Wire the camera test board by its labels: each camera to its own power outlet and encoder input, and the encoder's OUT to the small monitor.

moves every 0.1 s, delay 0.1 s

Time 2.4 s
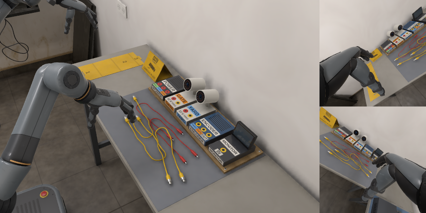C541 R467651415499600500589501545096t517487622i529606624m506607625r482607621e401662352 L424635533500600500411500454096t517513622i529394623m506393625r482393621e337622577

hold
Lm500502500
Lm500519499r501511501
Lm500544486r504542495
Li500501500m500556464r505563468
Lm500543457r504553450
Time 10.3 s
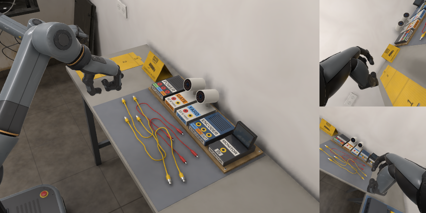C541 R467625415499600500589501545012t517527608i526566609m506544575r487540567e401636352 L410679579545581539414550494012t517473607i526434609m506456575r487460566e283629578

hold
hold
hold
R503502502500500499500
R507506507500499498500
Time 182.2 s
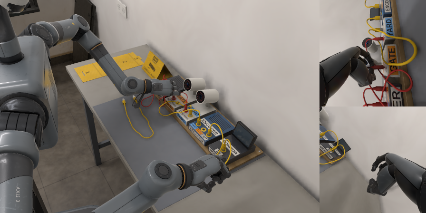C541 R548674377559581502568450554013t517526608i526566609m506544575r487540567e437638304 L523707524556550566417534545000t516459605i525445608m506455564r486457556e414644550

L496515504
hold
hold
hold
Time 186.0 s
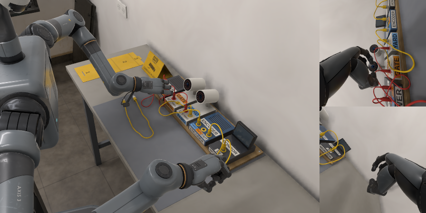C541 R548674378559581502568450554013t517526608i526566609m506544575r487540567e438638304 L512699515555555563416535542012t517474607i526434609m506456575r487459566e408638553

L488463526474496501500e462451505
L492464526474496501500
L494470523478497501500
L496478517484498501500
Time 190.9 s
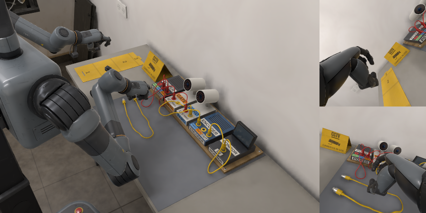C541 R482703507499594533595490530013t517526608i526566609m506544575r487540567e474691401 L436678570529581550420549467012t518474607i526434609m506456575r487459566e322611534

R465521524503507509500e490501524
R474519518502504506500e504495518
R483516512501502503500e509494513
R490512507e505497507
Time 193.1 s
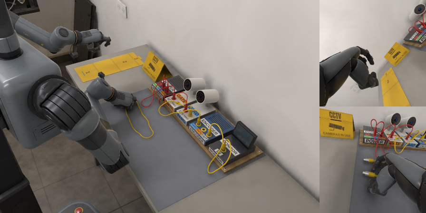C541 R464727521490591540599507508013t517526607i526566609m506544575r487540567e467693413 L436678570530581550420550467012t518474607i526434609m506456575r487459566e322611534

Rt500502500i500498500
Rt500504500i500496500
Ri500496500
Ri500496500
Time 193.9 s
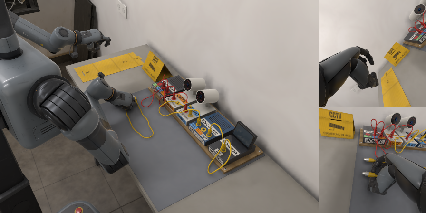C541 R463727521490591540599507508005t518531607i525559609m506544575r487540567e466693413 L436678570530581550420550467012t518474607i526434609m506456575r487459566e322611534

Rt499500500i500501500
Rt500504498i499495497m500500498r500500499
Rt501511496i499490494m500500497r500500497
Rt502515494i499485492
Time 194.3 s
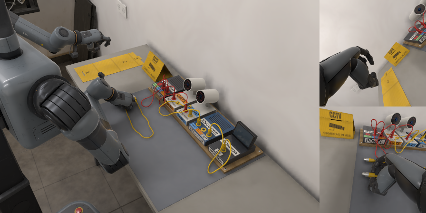C541 R463727521490591540599507508003t518531606i525557608m506544574r487540566e466693413 L436678570530581550420550467012t518474607i526434609m506456575r487459566e322611534

Rm500500497r500500497
Rt502515494m500500497r500500497
Ri499487492m500500497r500500497
Rm500500497r500500497
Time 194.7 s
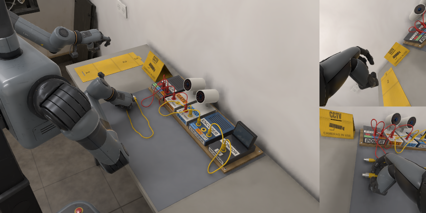C541 R463727521490591540599507508001t517533607i525555608m506544570r487540562e467693413 L436678570530581550420550467012t518474607i526434609m506456575r487459566e322611534

Rm500500497r500500497
hold
R501499499m500500497r500501498
R501496499
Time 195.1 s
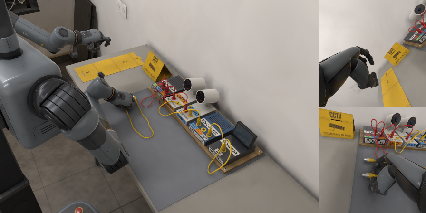C541 R463727521490591540599507508001t516533607i525555608m506544567r487540559e466693413 L436678570530581550420550467012t518474607i526434609m506456575r487459566e322611534

R501489500t503513495i499488493m500500497r500501498
R501481500t503509497i499492496m500500497r500501498e504497504
R503475500499499498500t503507498i499493497m500501498e507496506
R507472499496498496500r500502499e509495508
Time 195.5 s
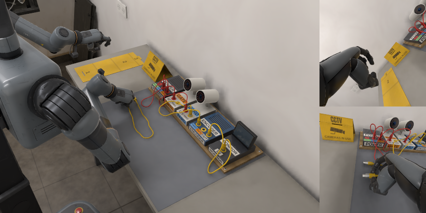C541 R464721521491591540599507508000t515533607i525556609m506544564r487542557e467692414 L436678570530581550420550467012t518474607i526434609m506456575r487459566e322611534

R514473497492495492500
R522477495489492488500
R531483494485489483500
R536488493482488480500
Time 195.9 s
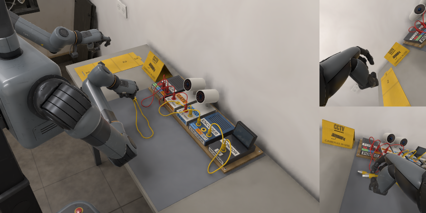C541 R472711519501596527598494517001t515533608i525556609m506545563r486543556e473689417 L436678570530581550420550467012t518474607i526434609m506456575r487459566e322611534

R538490493481487479500e532479506
R539490492481486479500
R539490492480486478500
R538490492480486478500t503508497i499492496
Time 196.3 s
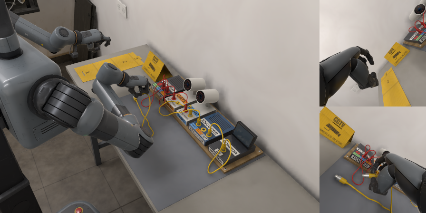C541 R489706515529596504587472541001t515533608i525556609m506545563r486543556e486681420 L436678570530581550420550467012t518474607i526434609m506456575r487459566e322611534

R538490492481486478500i499493496
R538491492481486479500e527475494
R538492492481487479500e525474493
R538492493482487481500e522476492
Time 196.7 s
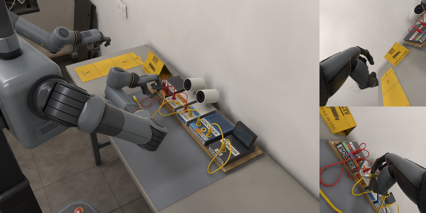C541 R506702512560579487564462566001t515533608i525555609m506545563r486543556e497671419 L436678570530581550420550467012t518474607i526434609m506456575r487459566e322611534

R537494495485489484500e518479491
R536497497488492487500
R531500500493495492500
R525502502497497496500
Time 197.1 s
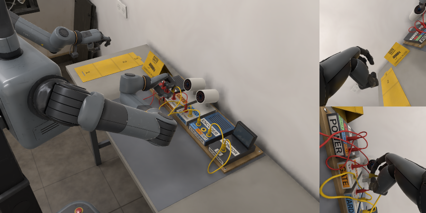C541 R523699510578560483545465582001t515533608i525555609m506545563r486543556e505662415 L436678570530581550420550467012t518474607i526434609m506456575r487459566e322611534

R518502502499498498500
R511502501
hold
R502500500
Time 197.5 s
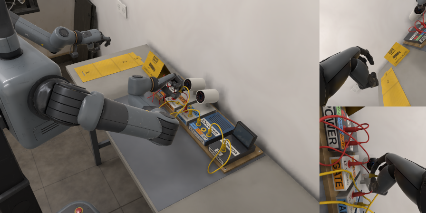C541 R529700511580558484543465583001t515533608i525555609m506545563r486543556e507660414 L436678570530581550420550467012t518474607i526434609m506456575r487459566e322611534

hold
hold
hold
R502500504
R504501508
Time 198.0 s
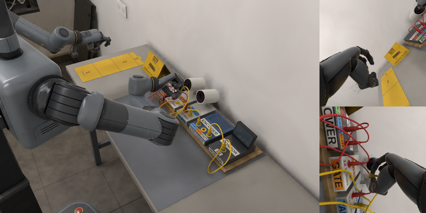C541 R530700512580558484543465583001t515533608i525555609m506545563r486543556e507660414 L436678570530581550420550467012t518474607i526434609m506456575r487459566e322611534

R503505509499500497500
R501509507499501495500
R499513503499501493500
R497515501499501492500
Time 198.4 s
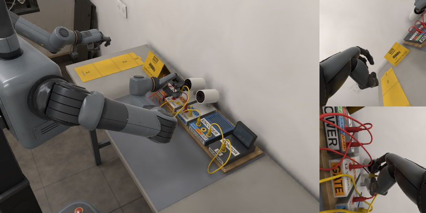C541 R531702515582555482542464583001t515533608i525555609m506545563r486543556e505661418 L436678570530581550420549467012t518474607i526434609m506456575r487459566e322611534

R497514499499501493500e494505509
R498511498500501495500
R497506497500500497500t503509496i499492495
R496503494t503508497i500492496
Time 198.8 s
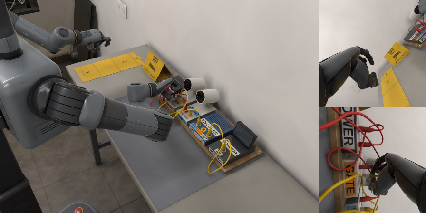C541 R531706515586547481540461583001t515533608i525555609m506545563r486543556e502663421 L436678570530581550420550467012t518474607i526434609m506456575r487459566e322611534

R497500492
R496500492
R496500493
R496500494
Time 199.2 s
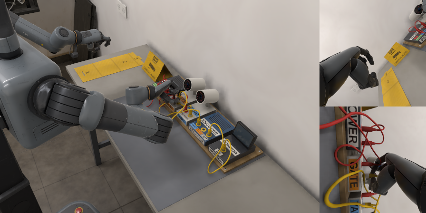C541 R529708512587545481539460583002t515532608i525555609m506545563r486543556e502664419 L436678570530581550420550467012t518474607i526434609m506456575r487459566e322611534

R498500497
R501499501
R502498504
R502498504
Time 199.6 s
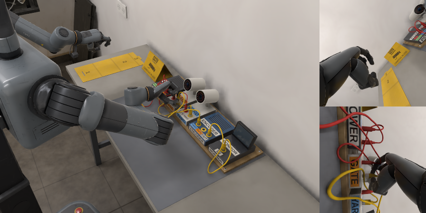C541 R528708511587545481539460583002t516532608i525555609m506545563r486543556e503664418 L436678570530581550420550467012t518474607i526434609m506456575r487459566e322611534

R501499503
hold
hold
hold
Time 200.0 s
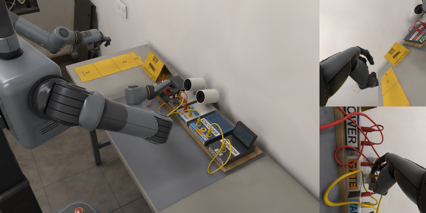C541 R528707512587545481539460583002t516532608i525555609m506545563r486543556e502664419 L436678570530581550420550467012t518474607i526434609m506456575r487459566e322611534

hold
hold
hold
hold
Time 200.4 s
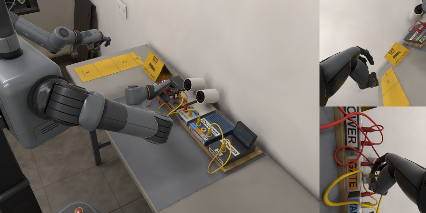C541 R528707512587545481539460583002t516532608i525555609m506545563r486543556e502664419 L436678570530581550420550467012t518474607i526434609m506456575r487459566e322611534

hold
hold
hold
hold
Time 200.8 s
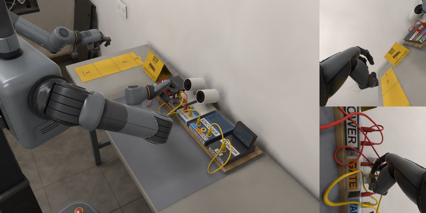C541 R528707512587545481539460583002t516532608i525555609m506545563r486543556e502664419 L436678570530581550420550467012t518474607i526434609m506456575r487459566e322611534

R500501498
R500502496
R500502492
R501501488
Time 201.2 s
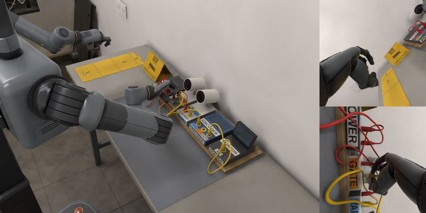C541 R528707512587545481539460583002t516532608i525555609m506545563r486543556e502664419 L436678570530581550420550467012t518474607i526434609m506456575r487459566e322611534

R502501486
R502500486
R501500486t503509496
R499500486t503511495i499490494e504496491
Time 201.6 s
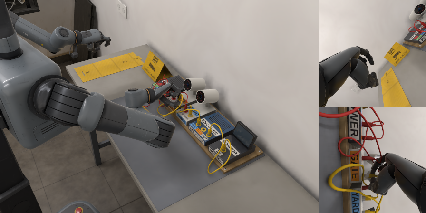C541 R529708507587545481539460583002t516532608i525555609m506545563r486543556e504664414 L436678570530581550420550467012t518474607i526434609m506456575r487459566e322611533

R497502490t503513494i499489493
R495504494t503514494i499488493
R491504496t503509496i499491495
R489501496t503508497i499492496
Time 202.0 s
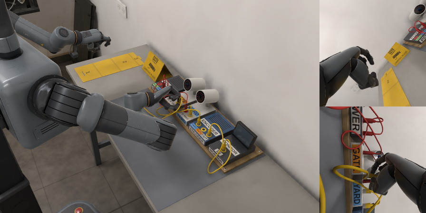C541 R528709502587545481539460583001t515533608i525555609m506545563r486543556e505663411 L436678570530581550420550467012t518474607i526434609m506456575r487459566e322611534

R489501496
R490503497
R491504501
R493503505t503509496i499491495
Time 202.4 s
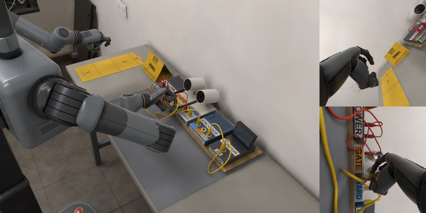C541 R524709501587545481539460583001t515533608i525556610m506545563r486543556e504665411 L436678570530581550420550467012t518474607i526434609m506456575r487459566e322611534

R495497506t503508496i500492495
R498489507
R502484508
R506483510
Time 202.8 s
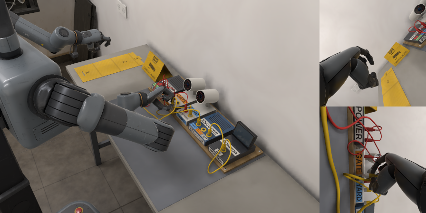C541 R521708503587545481539460583001t515533608i525555609m506545563r486543556e503666413 L436678570530581550420549467012t518474607i526434609m506456575r487459566e322611534

R511486513
R514491516e503492511
R513496515
R510499513
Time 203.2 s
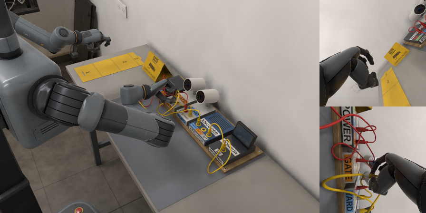C541 R525703508587545481539460583001t515533608i525555609m506545563r486543556e504663416 L436678570530581550420550467012t518474607i526434609m506456575r487459566e322611534

R505500507
R501500503
R500500500
hold
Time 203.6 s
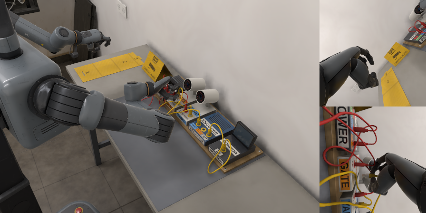C541 R528702512587545481539460583001t515533608i525555609m506545563r486543556e504662419 L436678570530581550420550467012t518474607i526434609m506456575r487459566e322611534

hold
R500500500
R500500501
R503502503
R506505505
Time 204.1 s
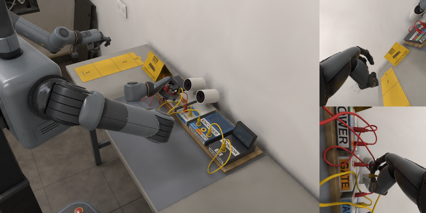C541 R528703512587545481539460583001t515533608i525555609m506545563r486543556e503662419 L436678570530581550420550467012t518474607i526434609m506456575r487459566e322611534

R506508506
R504510505
R501509501
R499507497
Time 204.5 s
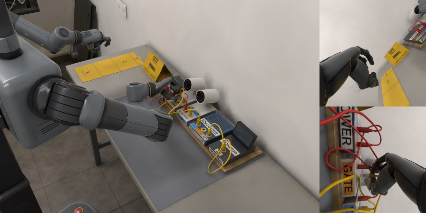C541 R530705514587545481539460583001t515533608i525555609m506545563r486543556e502663421 L436678570530581550420550467012t518474607i526434609m506456575r487459566e322611534

R497504494
R497502491
R498500489
R499500488
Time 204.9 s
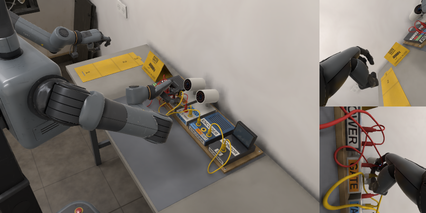C541 R529708513587545481539460583001t515533608i525555609m506545563r486543556e502664419 L436678570530581550420550467012t518474607i526434609m506456575r487459566e322611534

R500500487
R502500487
R502500488e505496491
R502501488
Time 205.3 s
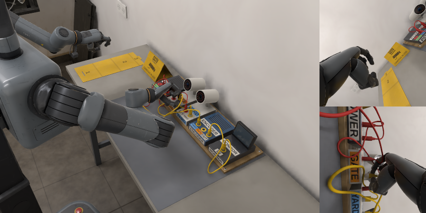C541 R529708507587545481539460583001t515533608i525555609m506545563r486543556e504664415 L436678570530581550420550467012t518474607i526434609m506456575r487459566e322611534

R500503490
R497505492t503509496i499491495
R494504494
R492502495t503511495i499490494
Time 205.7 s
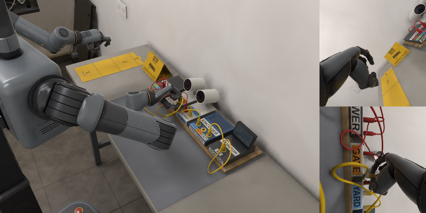C541 R529709503587545481539460583001t516533608i525555609m506545563r486543556e505664412 L436678570530581550420550467012t518474607i526434609m506456575r487459566e322611534

R491500495t503509496i499491495
R490500495
R491500495t503508497i500492496
R493500496
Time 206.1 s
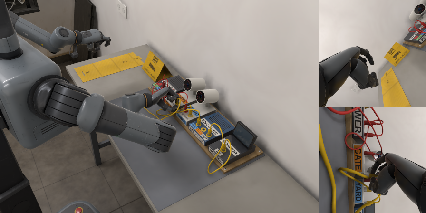C541 R526709501587545481539460583001t515533608i525555609m506545563r486543556e504665411 L436678570530581550420550467012t518474607i526434609m506456575r487459566e322611534

hold
R499500499
hold
hold
R499502500
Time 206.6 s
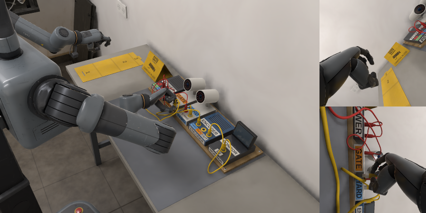C541 R524709500587545481539460583001t516533608i525555609m506545563r486543556e504665410 L436678570530581550420550467012t518474607i526434609m506456575r487459566e322611534

R497503501
R497505502
R497507503t503509496i499491495
R498506503i499492496
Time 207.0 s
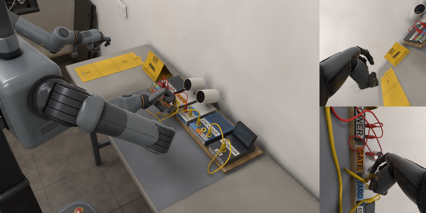C541 R523710500587545481539460583001t516533608i525555609m506545563r486543556e503666411 L436678570530581550420550467012t518474607i526434609m506456575r487459566e322611534

R498505503
R497503505
R496501507
R496500508e498499509
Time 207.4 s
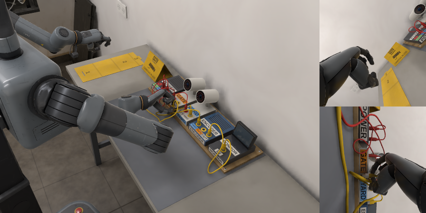C541 R522713502587545481539460583001t516533608i525555610m506545563r486543556e502667413 L436678570530581550420549467012t518474607i526434609m506456575r487459566e322611534

R495500507
R496500506
R497500504
hold
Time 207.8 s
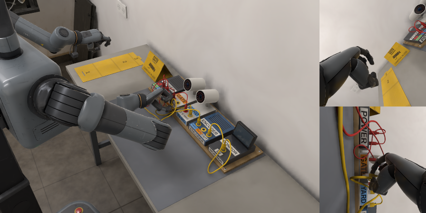C541 R520713505587545481539460583001t516533608i525555610m506545563r486543556e501667416 L436678570530581550420550467012t518474607i526434609m506456575r487459566e322611534

R499500501
hold
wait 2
R502500496
R504499493
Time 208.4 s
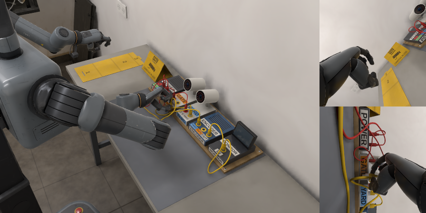C541 R520713506587545481539460583001t516533608i525555610m506545563r486543556e500668417 L436678570530581550420550467012t518474607i526434609m506456575r487459566e322611534

R505498491
R505496491
R504492493
R502488497
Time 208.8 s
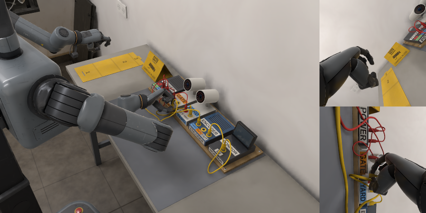C541 R521712503587545481539460583001t516533608i525555610m506545563r486543556e502667413 L436678570530581550420550467012t518474607i526434609m506456575r487459566e322611534

R502489501
R503493505
R505497509
R507499512
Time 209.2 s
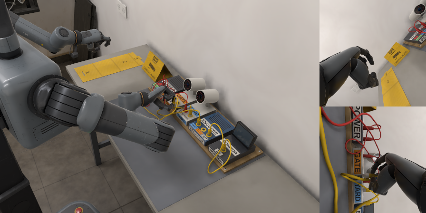C541 R523708503587545481539460583001t516533608i525555610m506545563r486543556e503665412 L436678570530581550420550467012t518474607i526434609m506456575r487459566e322611534

R508500513
R508500513e500497511
R507500511e500496510
R508500509t503510496i499491495
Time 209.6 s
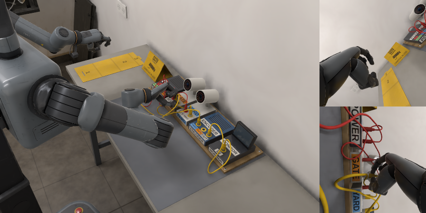C541 R525708508587545481539460583001t516533608i525555610m506545563r486543556e503665417 L436678570530581550420550467012t518474607i526434609m506456575r487459566e322611534

R508499508
R507499507t503512495i499490494
R506500506t504514494i499489493
Rt504515493i499488492
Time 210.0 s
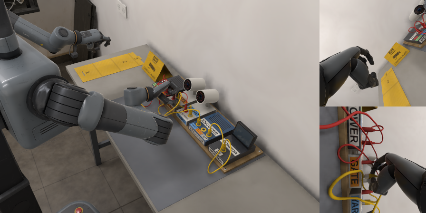C541 R527708511587545481538460583001t515532608i525554610m506545563r486543556e502664419 L436677570530581550420550467012t518474607i526434609m506456575r487459566e322611534

Rt505517492i499486490
Rt505518491i499485489
hold
hold
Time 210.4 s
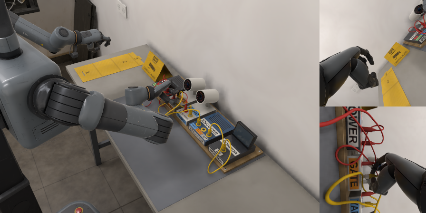C541 R528707512587545481538460583000t514533608i525554610m506545563r486543556e502664419 L436678570530581550420550467012t518474607i526434609m506456575r487459566e322611534

hold
hold
hold
hold
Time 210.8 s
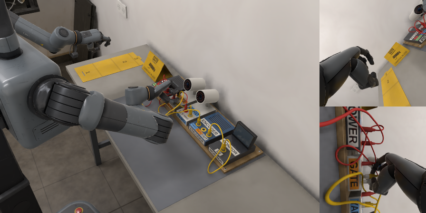C541 R528708512587545481539460583000t514533608i525554610m506545563r486543556e502664419 L436678570530581550420550467012t518474607i526434609m506456575r487459566e322611534

hold
hold
hold
hold
